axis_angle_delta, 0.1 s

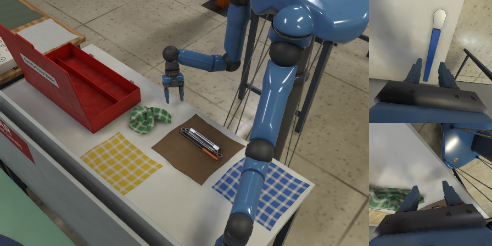R 379 -140 38, 1 34 -94, -100 3 0, 59. L 447 708 67, 13 7 -99, -48 88 0, 43. Base. Camera 756 1179 1305, -21 -66 -72, -96 28 3

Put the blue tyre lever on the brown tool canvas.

right position: 0.0 0.0 0.0
left position: 0.2 0.1 -1.3; gripper: 4.0
base: 0.0 0.0 0.0
